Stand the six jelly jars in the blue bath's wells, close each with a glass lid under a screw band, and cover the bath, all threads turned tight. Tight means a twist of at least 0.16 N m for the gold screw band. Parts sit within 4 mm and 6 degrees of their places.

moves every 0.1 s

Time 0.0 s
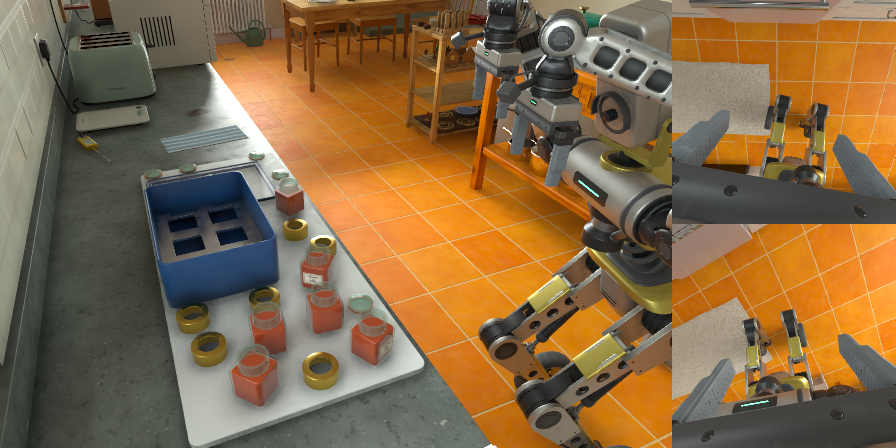C533 R584597515500600500482500598110e618570573 L584597442500600500482500598110e646568415

hold
R500499500 L500499500
R500495500e500495500 L500495500e500495500
R500490500e500490500 L500490500e500490500
R500486500e500485500 L500485500e500484500
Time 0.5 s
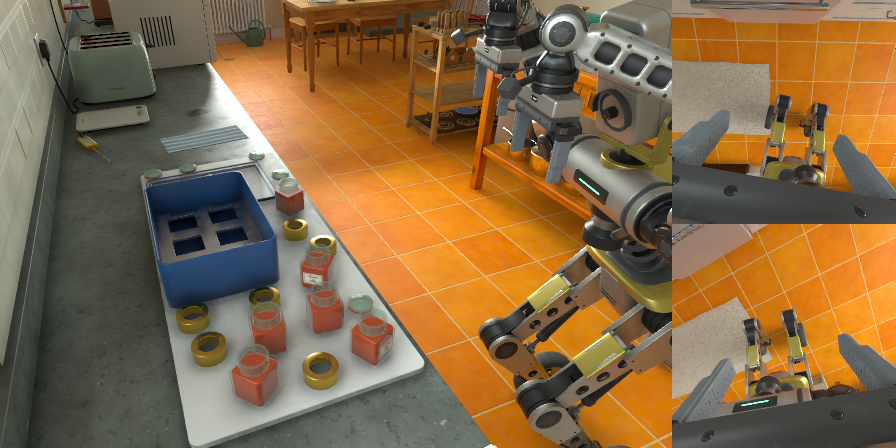C533 R584594515500600500482500598110e618567572 L584594442500600500482500598110e646566415

R500482500e500481500 L500482500e500481500
R500477500e500479499 L500477500e500479500
R500473500e500478498 L500473500e499479502
R500476500e500479499 L500476500e499479501
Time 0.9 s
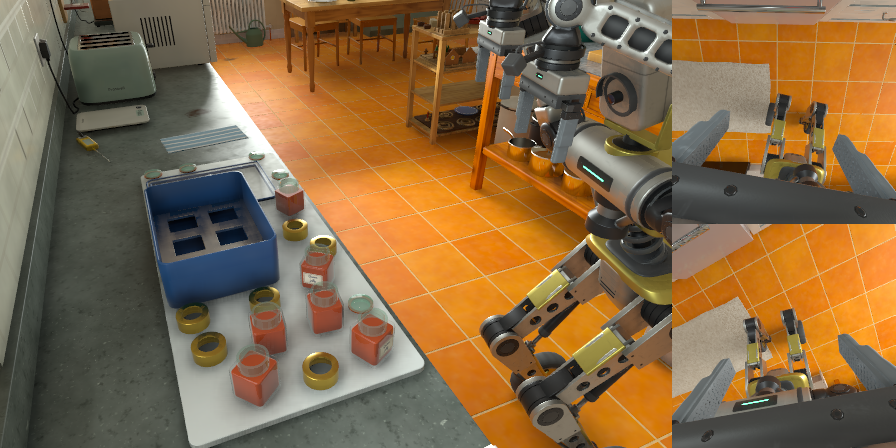C533 R584585515500600500483500598110e618559572 L584585442500600500482500598110e645558416

R500479500e500479500 L500480500e500479500
R500480500e500479500 L500481500e500479499
R500479500e500479500 L500479500e500479500
R500479500e500479500 L500478500e500479500
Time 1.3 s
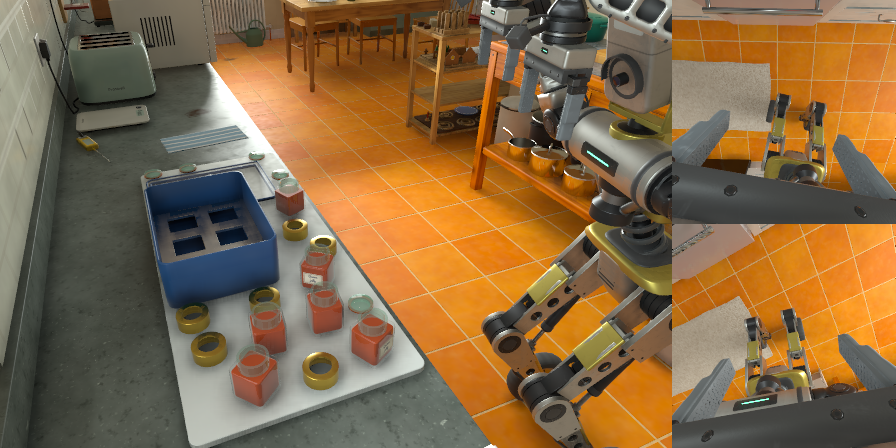C533 R584576515500600500483500598110e618550572 L584576442500600500482500598110e645549416

R500478500e500479500 L500478500e500479501
R500479500e500479500 L500479500e500479500
R500481500e500479501 L500480500e500479499
R500480500e500479500 L500480500e500479499
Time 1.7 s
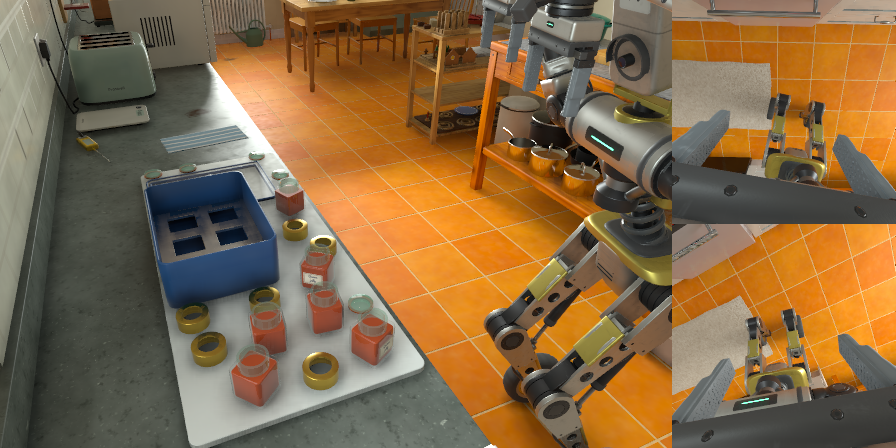C533 R584567515500600500482500598110e618541572 L584567442500600500482500598110e645540416

R500479500e500479500 L500480500e500479500
R500479500e500479500 L500479500e500479500
R500479500e500479500 L500478500e500479500
R500480500e500479500 L500480500e500479500
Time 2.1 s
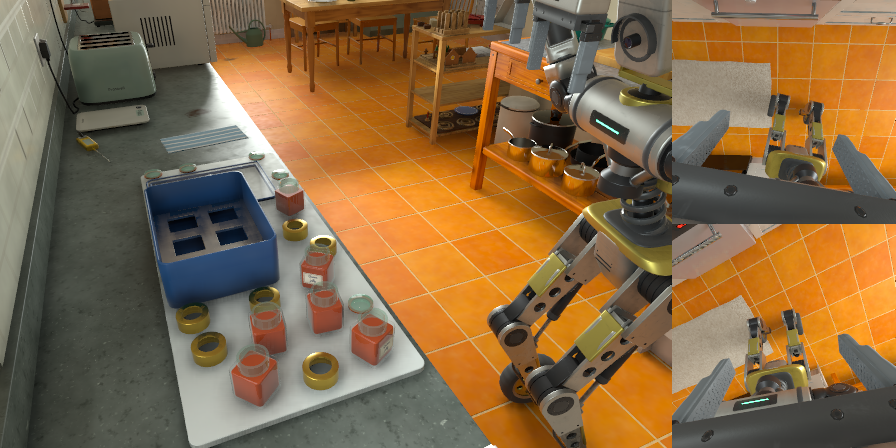C533 R584559515500600500482500598110e618532572 L584559442500600500482500598110e645531416

R500480500e500479500 L500480500e500479500
R500478500e500479500 L500479500e500479500
R500478500e500479500 L500479500e500479500
R500480500e500479500 L500479500e500479500
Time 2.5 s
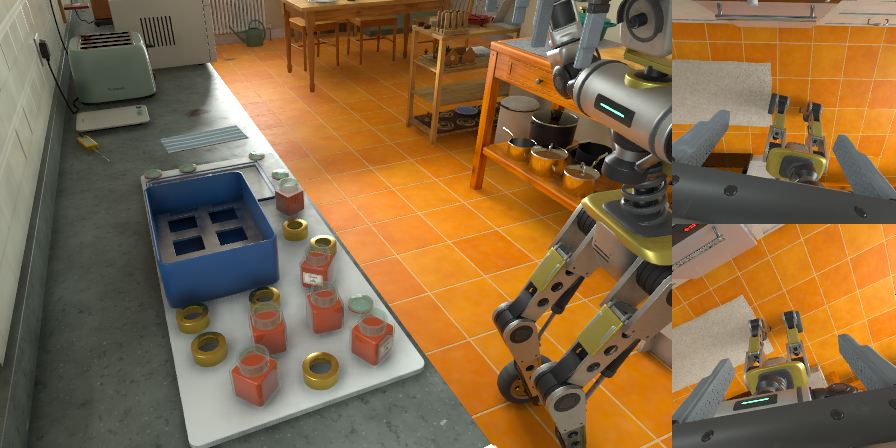C533 R584549515500600500483500598110e618523572 L584549442500600500482500598110e645522416

R500480500e500479500 L500479500e500479500
R500479500e500479500 L500479500e500479500
R500479500e499479500 L500480500e500479500
R500482500e499479501 L500482500e501479499
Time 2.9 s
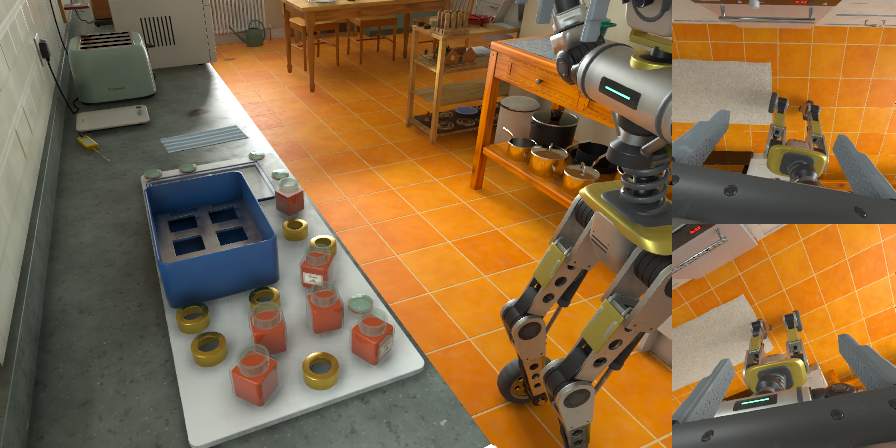C533 R584541515500600500482500598110e618514572 L584541442500600500482500598110e645513416

R500486500e500480503 L500486500e502480498
R500491500e500486502 L500490500e501486498
R500495500
hold
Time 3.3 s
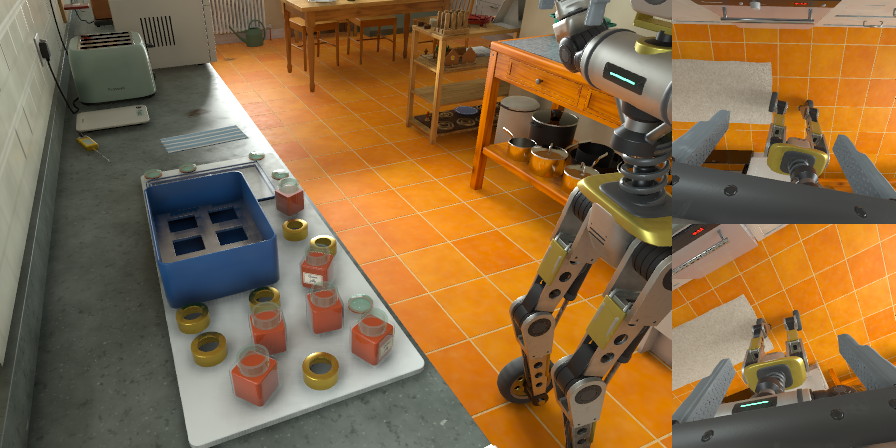C533 R584536515500600500482500598110e618508573 L584536442500600500482500598110e646507415

hold
hold
hold
B504500502
R500500500 B513500506
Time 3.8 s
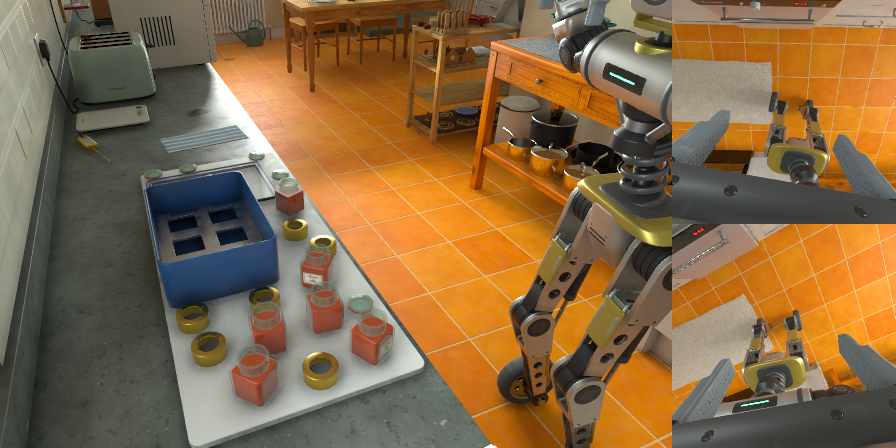C533 R584536515500600500482500598110e617508572 L584535442500600500482500598110e645507415

B524500511
B535501517
B544501522
B552501525
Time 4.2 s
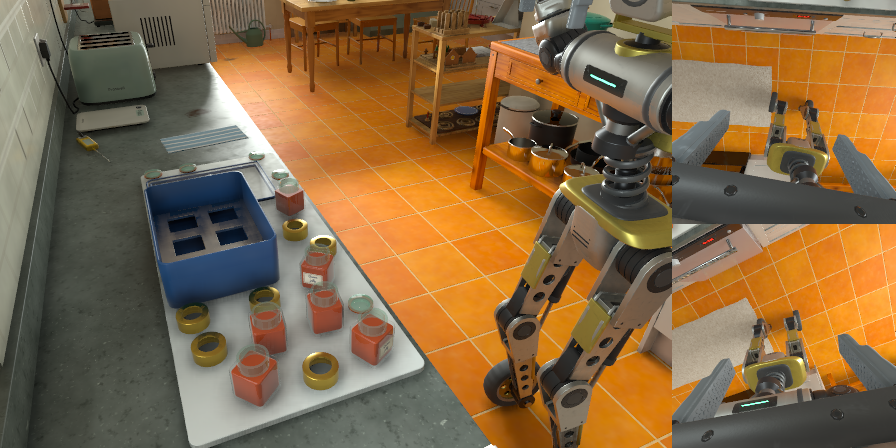C533 R570536508500600500478500598110e601508567 L574535435500600500477500597110e636507411

R499500499 B559501528
B564502531
B567502533
B569502533
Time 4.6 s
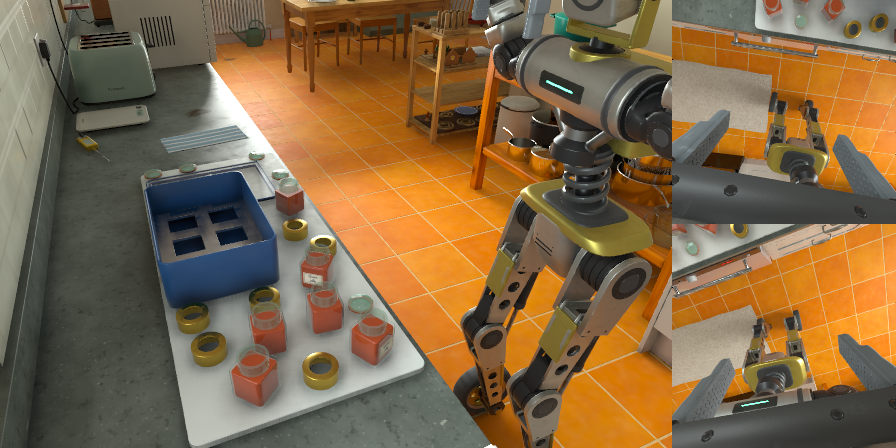C533 R543536494500600500469500595110e569508555 L554536421500600500469500595110e618507403

B568502532
B566502532
B562502530
B556502527
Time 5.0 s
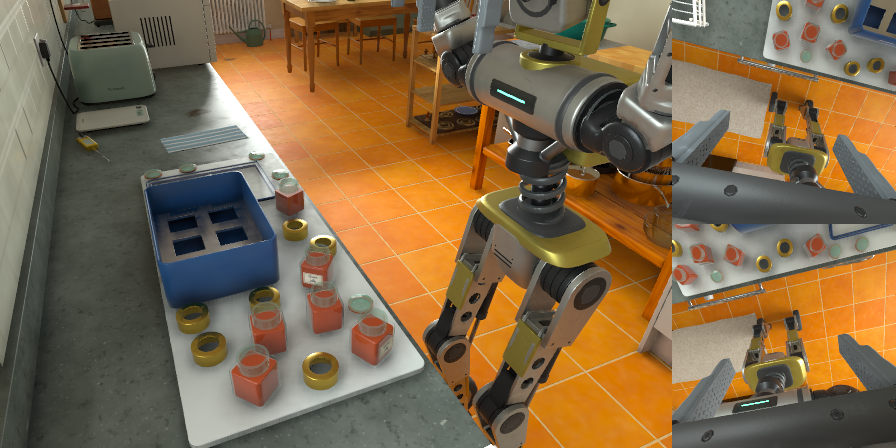C533 R517536475500600500460500592110e537508539 L534536404500600500460500592110e600507392

B549501523
B540501520
B530500515
B520500510
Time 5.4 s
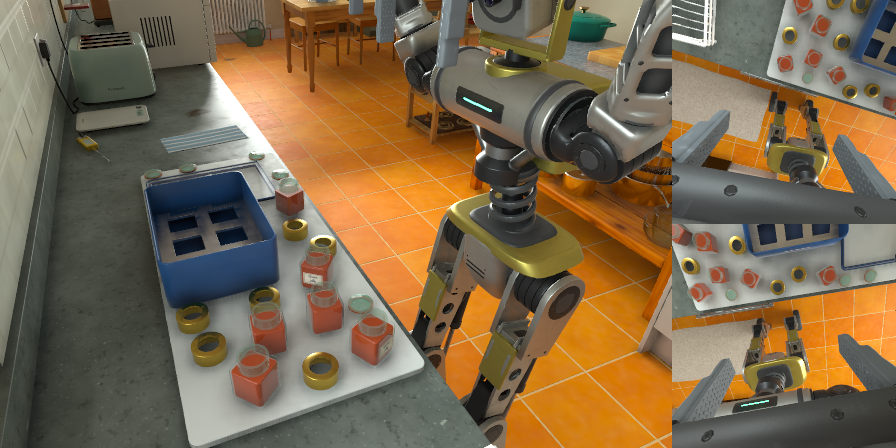C533 R502536463500600500455500589110e517508527 L523536393500600500455500589110e589507385

B510500505
B502500508
B499500521
B499500538
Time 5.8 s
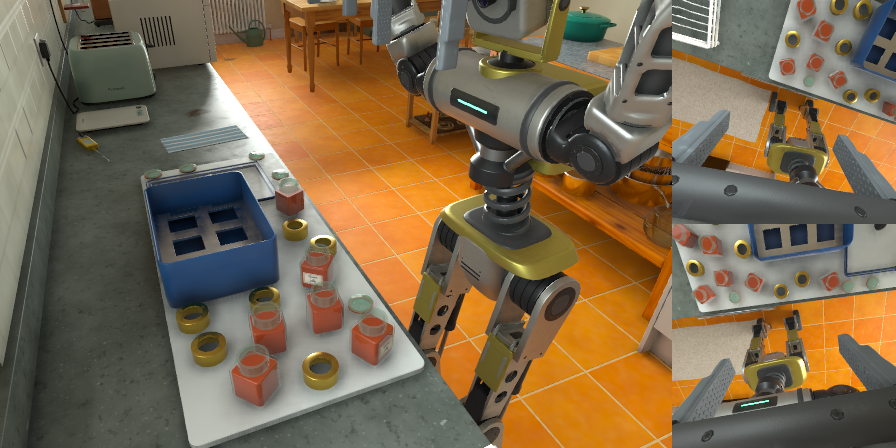C533 R499536459500600500452500588110e513508524 L523535390500600500452500587110e590507384

B500500553
L500500498 B501500563
R500500499 L501500499 B501500568
B500500567
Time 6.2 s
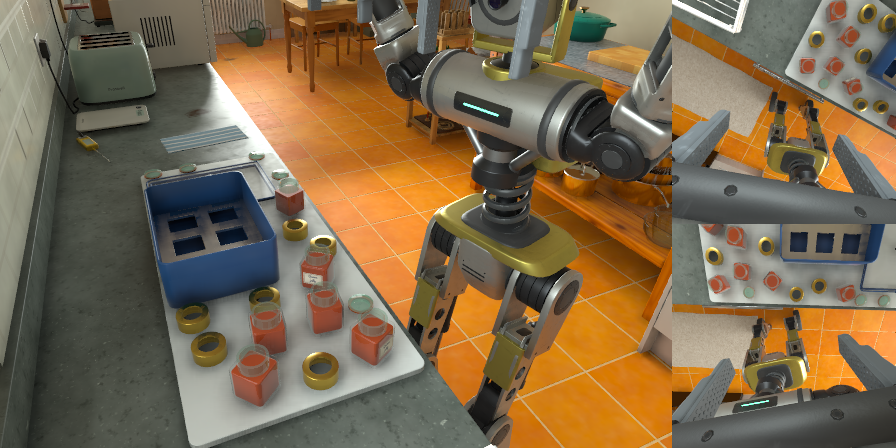C533 R502536444500600500437500578110e505508511 L538536380500600500437500578110e605507386

B500500561
B500500550
B500500535
R499500501 B500500518
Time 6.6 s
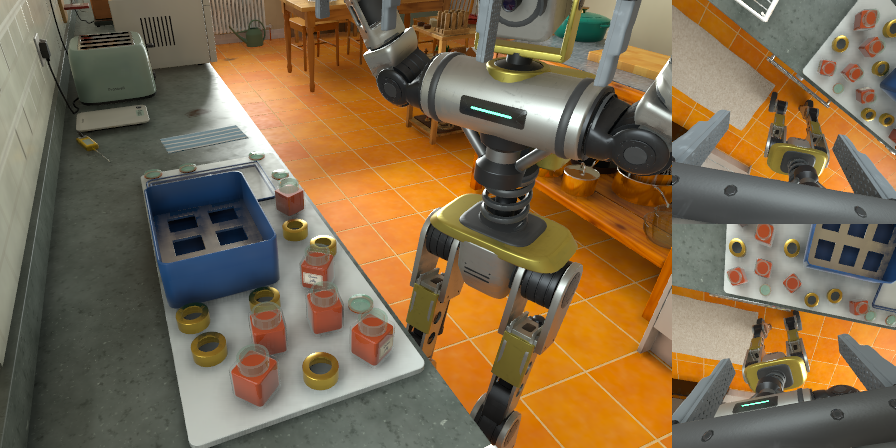C533 R507536433500600500427500568110e499508498 L551536374500600500427500568110e617507390

L499500501
hold
hold
hold
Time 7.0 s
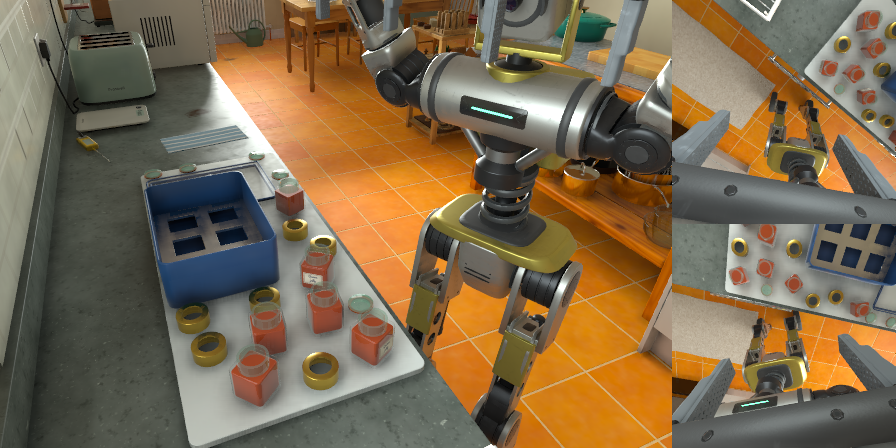C533 R508536431500600500426500567110e499508498 L553536374500600500425500567110e618507390

L500500500
R500500501
hold
hold
hold
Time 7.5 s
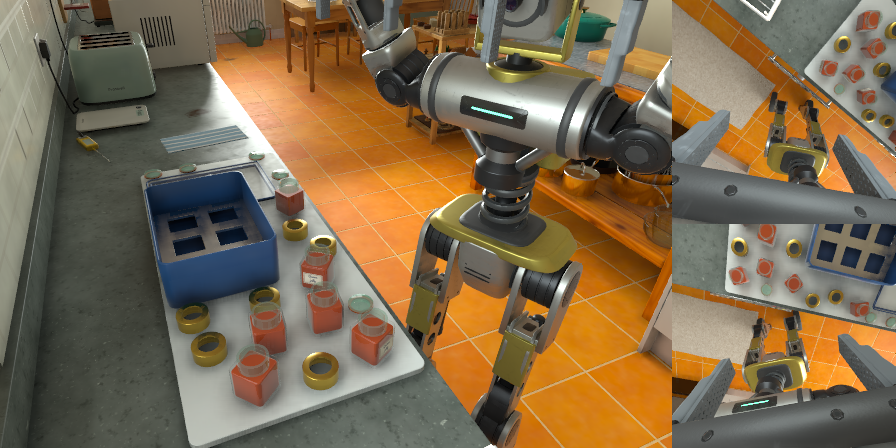C533 R508536432500600500426500567110e499508498 L553536374500600500425500567110e618507390

R498511500500500500460e491505501
R496525500500500500460e482511503
R492540499500497500475e478514506
R491549499500495500500e478515507
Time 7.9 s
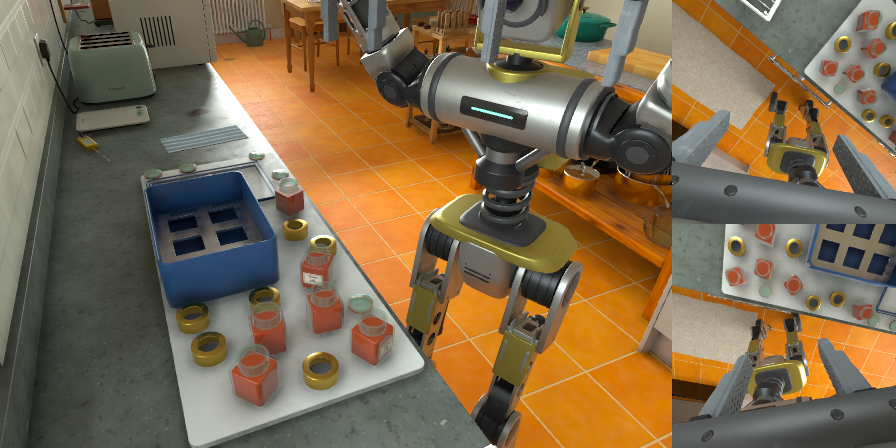C533 R506545432500600500425500566068e493512499 L553536374500600500425500567110e618507390

R490554499500493500500e478516507
R490554499500492500500
R490554499500492500500e474523500
R490555499500492500500
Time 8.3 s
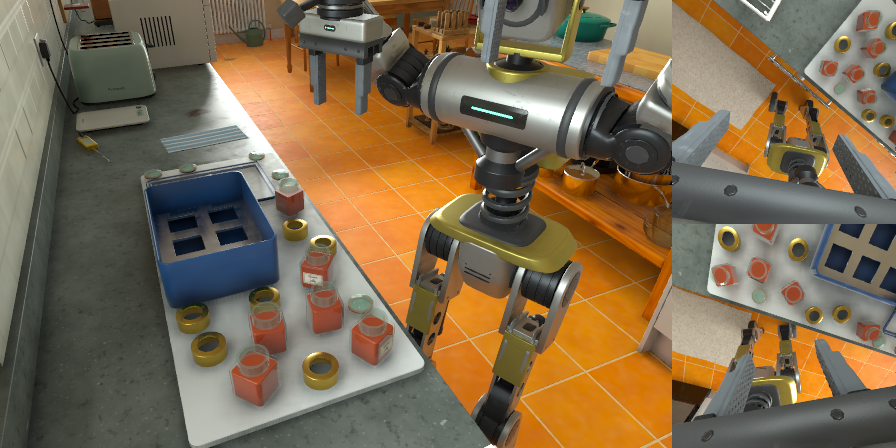C533 R502568431500600500418500557064e483520500 L553536374500600500425500567110e618507390

R490555499500492500500
R491554500500492500500
R491554500500492500500e485518496
R490554499500492500500e487517495
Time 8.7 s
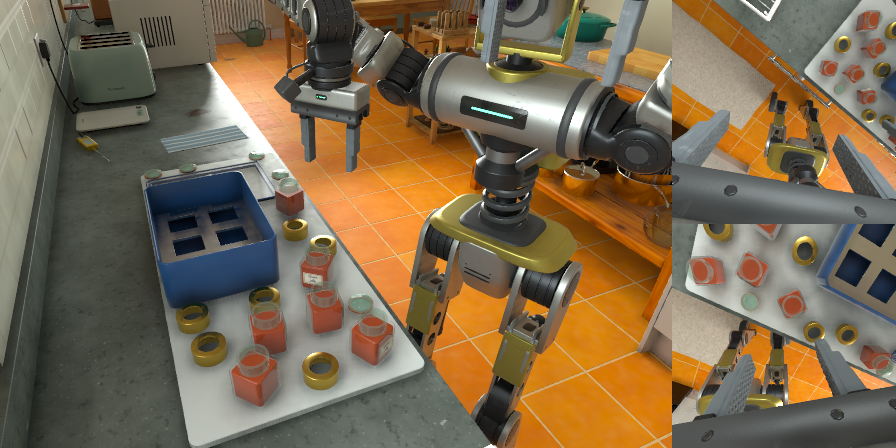C533 R498592431500600500412500547064e475529499 L553536374500600500425500567110e618507390

R490554499500492500500e487518493
R490554499500492500500e487520491
R490552499499492500500
R491549500499493500500e485529492
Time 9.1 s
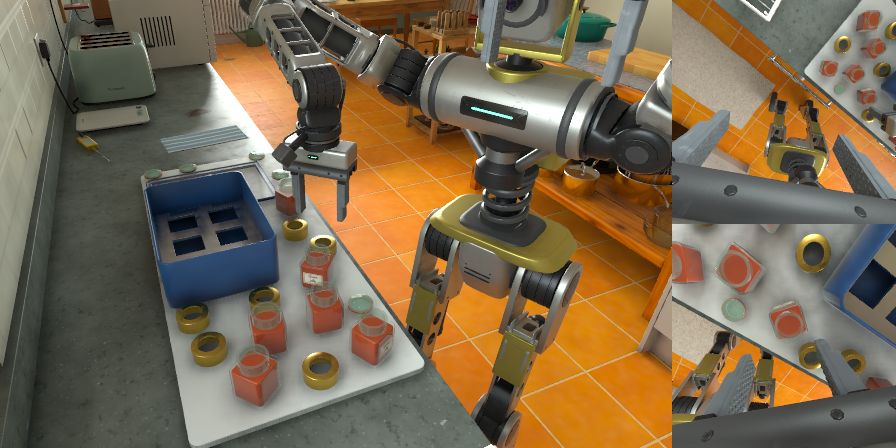C533 R494612431500600500407500537064e469538495 L553536374500600500425500567110e618508390

R493539500500494500500e487526493
R495528500500495500500
R498514499
hold
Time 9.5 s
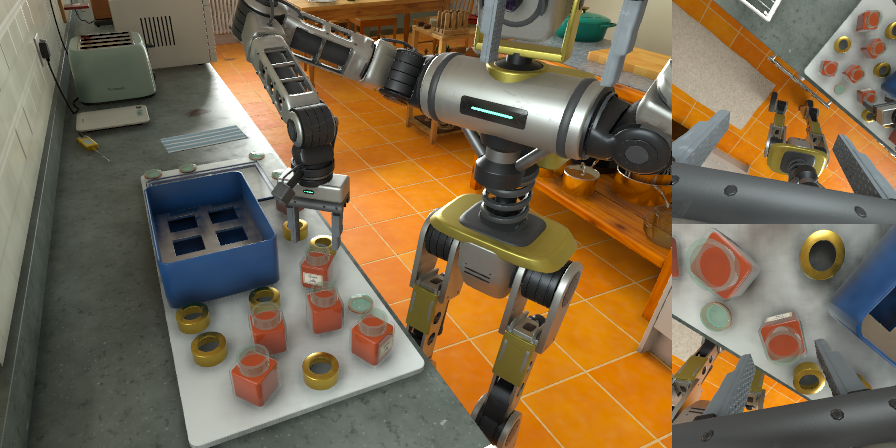C533 R491628430500600500404500529064e466546492 L553536374500600500425500567110e618507390

R500500500
hold
R500502500
R501517501500499500500e495515497
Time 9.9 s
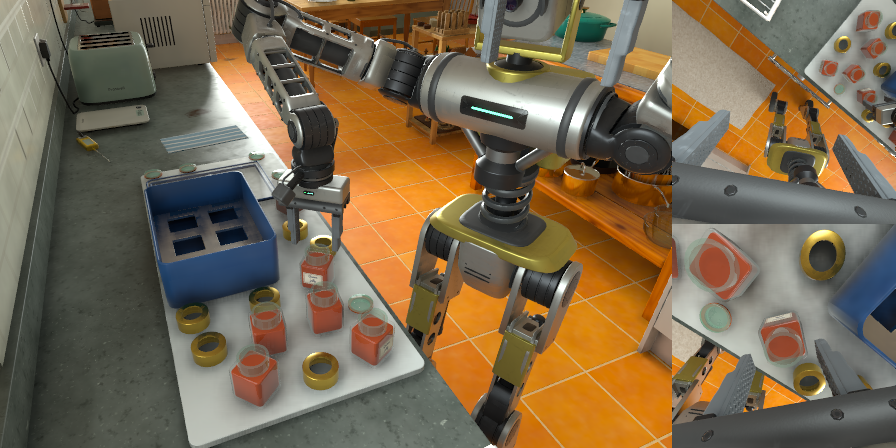C533 R491628430500600500404500529064e465546492 L553536374500600500425500567110e618507390

R501531501500498500500e492524493
R500530501
R500519500
R501511500
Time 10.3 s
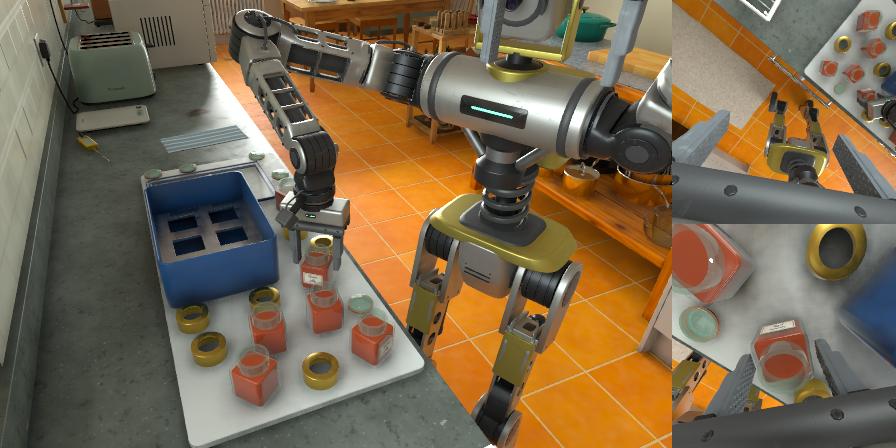C533 R492639431500600500404500528064e463553490 L553536374500600500425500567110e618507390

R500506500
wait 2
R500500500
hold
R500500500500500500460
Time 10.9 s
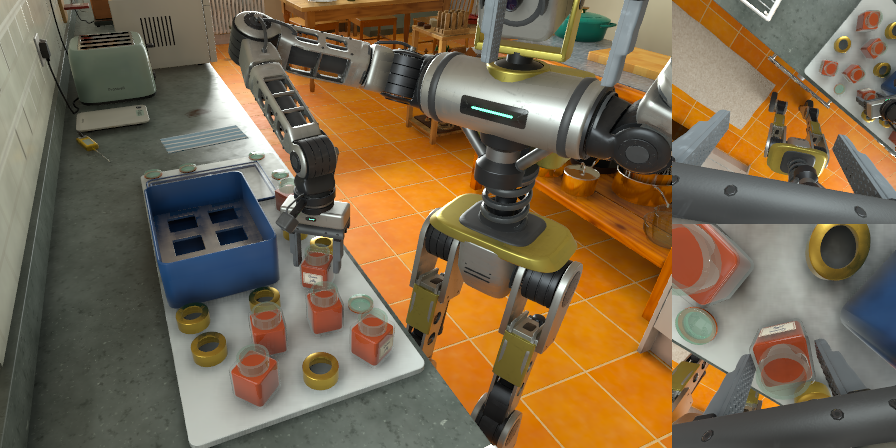C533 R492640431500600500404500528064e463554489 L553536374500600500425500567110e618507390

R500500500500500500460
R500500500500500500460
R500500500500500500490
R500498500500500500490
R500488500500500500490
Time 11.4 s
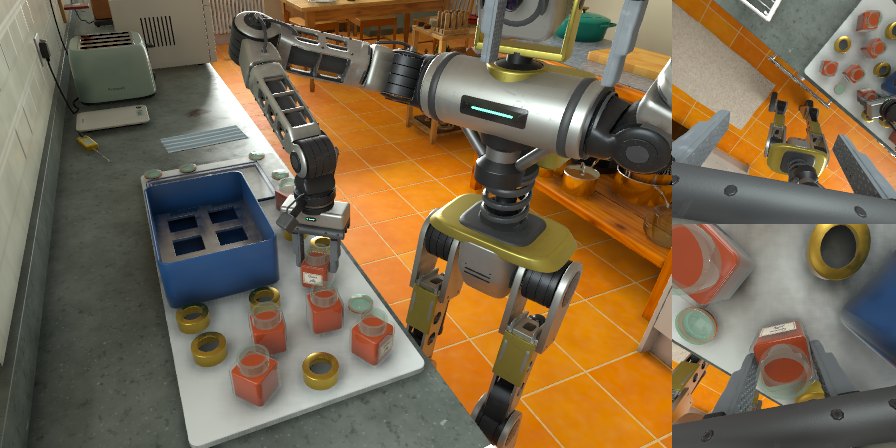C533 R492640431500600500404500528053e463554489 L553536374500600500425500567110e618507390

R499475500500501500500
R496460500500505500500
R492448500500510500500e507479517
R485444500500514500500e508478519
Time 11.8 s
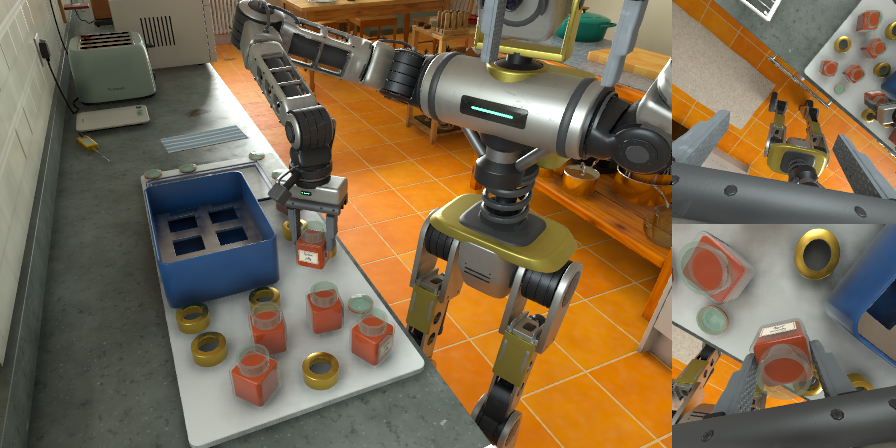C533 R490625431500600500406500535053e464548495 L553536374500600500425500567110e618507390

R478448499500516500500e507483518
R467457499500517500500e504491516
R458466500500517500500e503495512
R450479500500516500500e500500508
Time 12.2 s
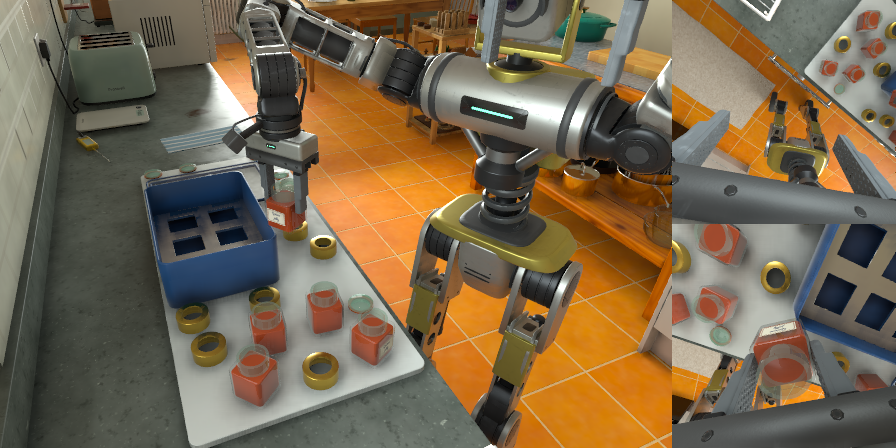C533 R477606431500600500417500556053e467543502 L553536374500600500425500567110e618507390

R446491500500516500500e498504503
R444502500500516500500e497507498
R444509500500516501500e496509493
R447518499500517501500
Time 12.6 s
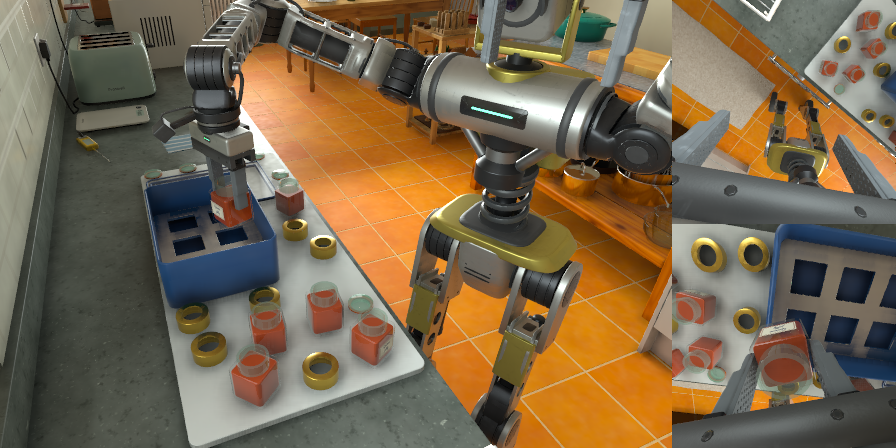C533 R456605431501600500431501572053e465546502 L553536374500600500425500567110e618507390

R452527499500517501500e492520488
R462537500500516501500
R473542500500515501500
R486537499500514501500
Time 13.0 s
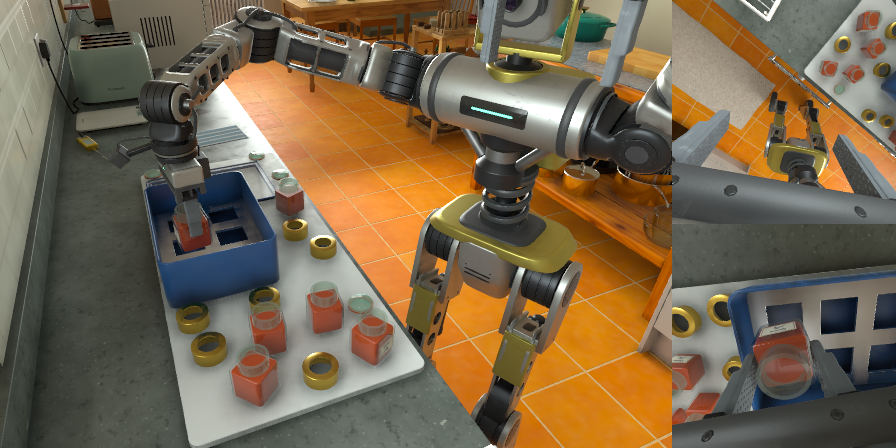C533 R437620430501600500453500588053e462554497 L552536374500600500425500567110e618507390

R495528499500511501500
R499515499500506500500
hold
hold
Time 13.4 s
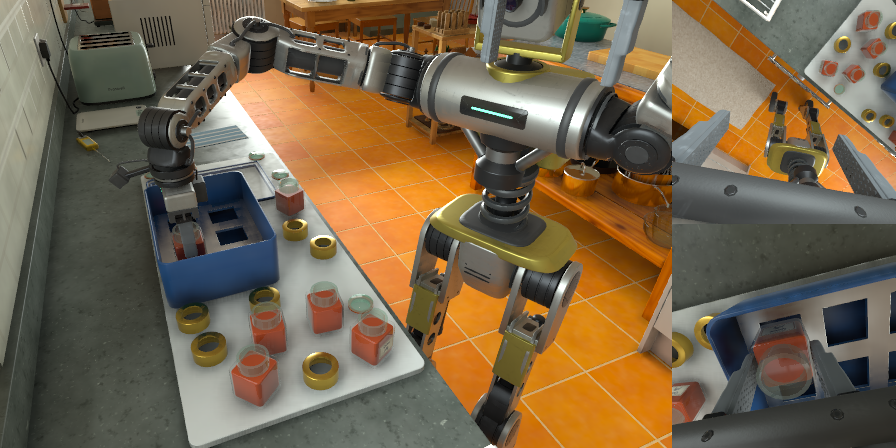C533 R435628430500600500462500593053e462558496 L553536374500600500425500567110e618507390

hold
hold
R501503501
R502508501500499500500
R502512501
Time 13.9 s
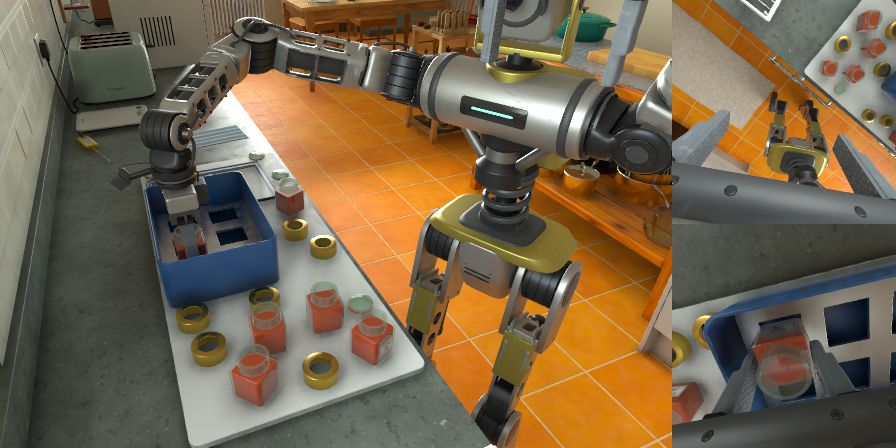C533 R436629430500600500462500592053e462558496 L553536374500600500425500567110e618507390

R501513500
R500514500
R500515500
R500513500
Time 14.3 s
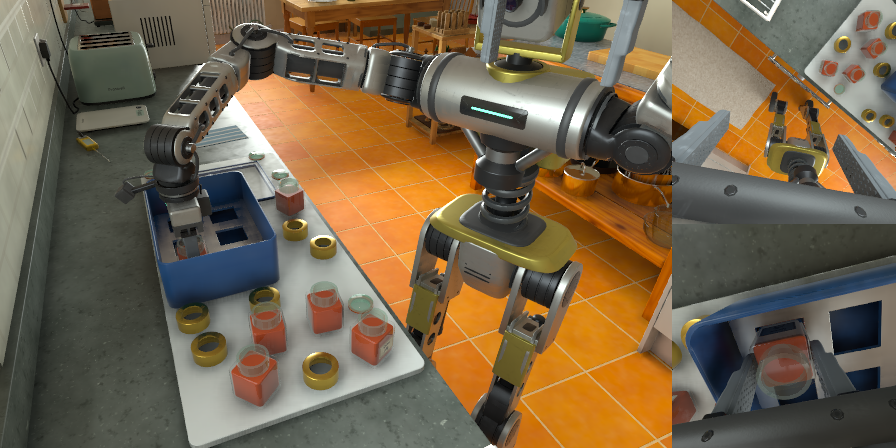C533 R436636430500600500461500592053e461561495 L553536374500600500425500567110e618507390

R500511500
R500507500
R500504500
R500501500
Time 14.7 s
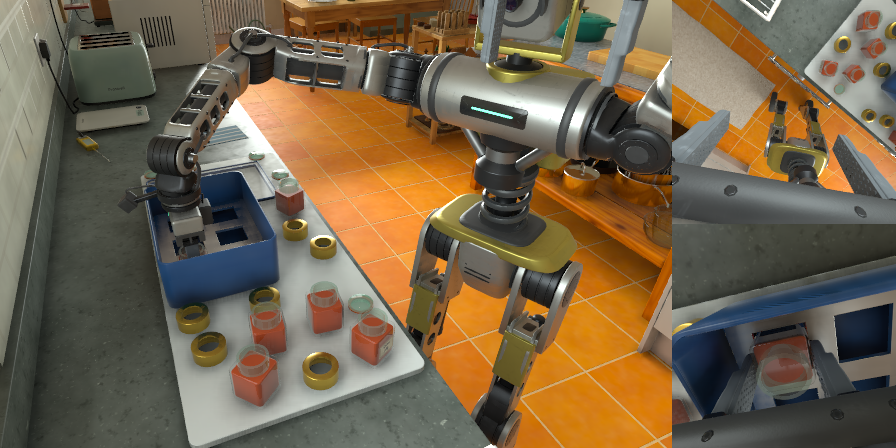C533 R436639430500600500461500592053e461562495 L553536374500600500425500567110e618507390

hold
hold
R500502500500500500511
hold
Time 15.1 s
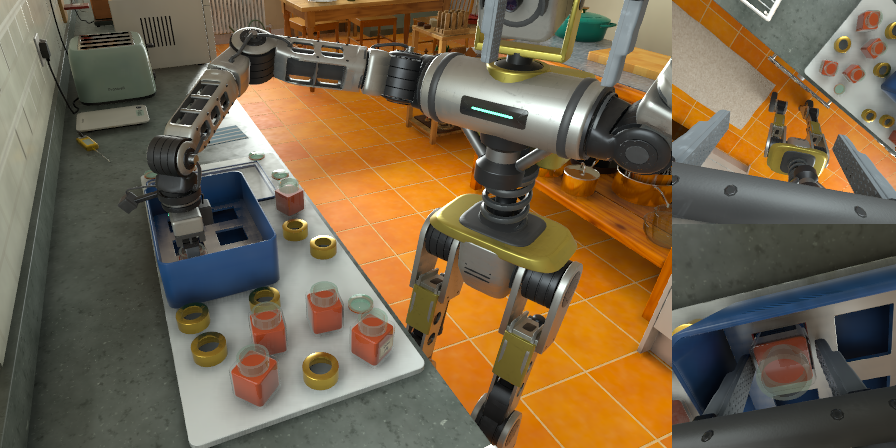C533 R436640430500600500461500592064e461562494 L553536374500600500425500567110e618507390

hold
hold
R500493500
R500483500
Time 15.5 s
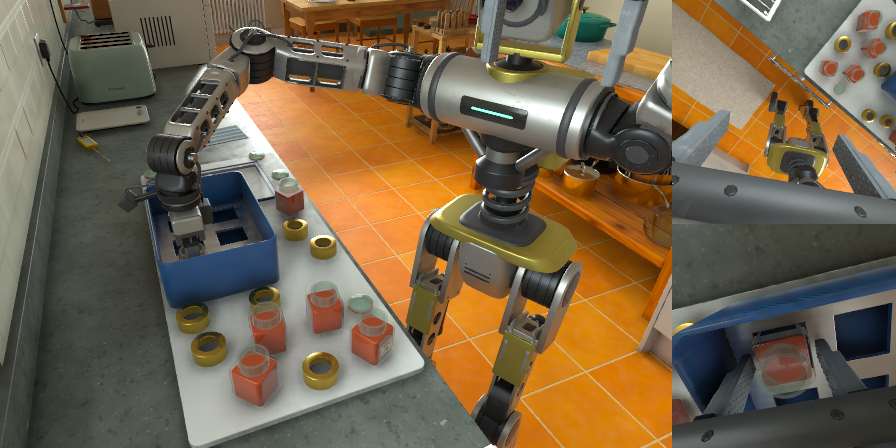C533 R436639430500600500461500592064e461562495 L553536374500600500425500567110e618507390

R501469500e503484504
R502457499500501500500
R507452493500502500500
R515455485500503500500
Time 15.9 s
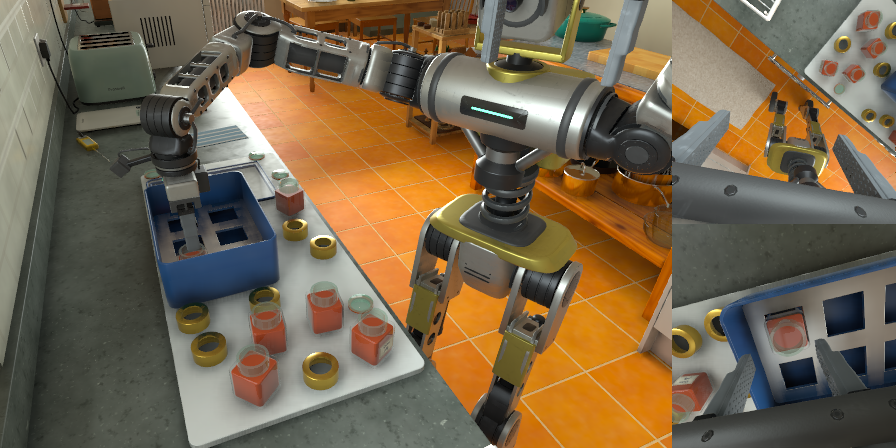C533 R438620429500600500463500593064e462555496 L553536374500600500425500567110e618507390

R523468475
R531485468501502500500
R535501464500503500500e505494470
R536512463500503500500e506497468
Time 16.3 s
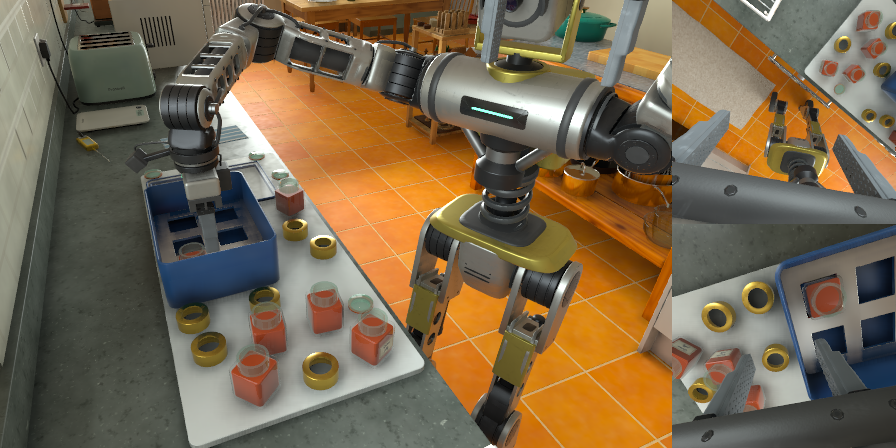C533 R451615415499600500467500594064e464550487 L553536374500600500425500567110e618507390

R535517464e507501466
R535519464500502499500e508504465
R533519465500503500500
R532518466499503500500
